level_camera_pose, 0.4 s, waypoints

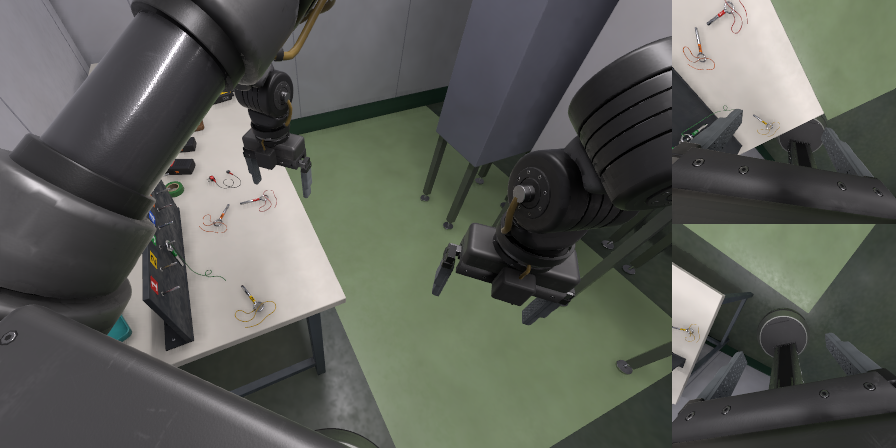R 202 393 194, 0 100 0, 94 0 -35, 110. L -119 455 496, 0 100 0, 94 0 -35, 110. Base. Camera 744, 0 76 64, 100 0 0
R550598298500600500594500465110 L470614374500600500594500465110 B500500500

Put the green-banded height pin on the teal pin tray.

B512499446
